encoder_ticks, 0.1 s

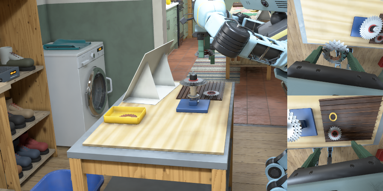R joints 130 49 -83 118 -77 100 -119, 433 -208 212, -1 0 -100, 18 -98 0, 100. L joints 144 44 -80 109 117 -108 63, 423 196 331, 0 -1 -100, -14 -99 1, 80. Torso joints 367. Base. Camera 250 1713 640, 27 -91 -30, -96 -26 -5
3527,2607,1103,3396,1175,3182,689,100,3688,2546,1138,3290,3378,817,2770,80,367,0,0,2048

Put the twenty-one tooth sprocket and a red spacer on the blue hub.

3464,2617,1078,3421,1106,3137,693,100,3689,2545,1138,3289,3379,816,2770,70,367,0,0,2048
